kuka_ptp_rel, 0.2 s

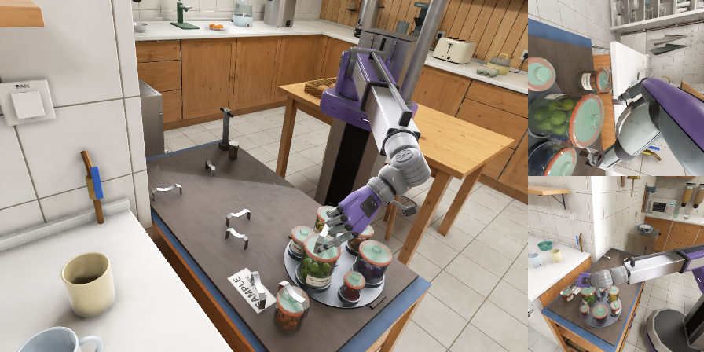R joints -33 87 261 -49 -65 19, 805 321 177, 15 -63 -76, 97 24 0, 57, tips 14 -4 123, 17 103 119, 7 32 70, -8 28 65, -17 31 57. Torso joints 702. Base. Camera 1367 521 674, -69 -49 -54, -63 77 11

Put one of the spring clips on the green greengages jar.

PTP_REL {A1 -0.04, A2 -1.51, A3 -0.7, A4 -0.53, A5 1.03, A6 1.46}
GRIP(42.0)
